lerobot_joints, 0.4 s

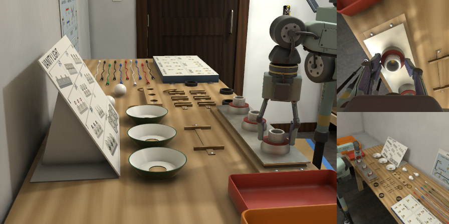R joints -99 102 76 114 73 98 101, 555 272 916, 0 0 -100, 87 -49 0, 60. Torso joints 603. Base. Camera 1029 1040 1253, -24 -92 -31, -97 25 1
{"j1.pos": -98.7, "j2.pos": 102.0, "j3.pos": 75.9, "j4.pos": 114.4, "j5.pos": 73.2, "j6.pos": 97.6, "j7.pos": 101.1, "grip.pos": 50, "t1.pos": 603.1, "forward.pos": 0.0, "left.pos": 0.0, "turn_left.pos": 0.0}

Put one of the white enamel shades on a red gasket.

{"j1.pos": -98.7, "j2.pos": 101.9, "j3.pos": 75.8, "j4.pos": 114.4, "j5.pos": 73.3, "j6.pos": 97.7, "j7.pos": 101.5, "grip.pos": 56, "t1.pos": 603.1, "forward.pos": 0.2, "left.pos": 0.2, "turn_left.pos": 0.0}
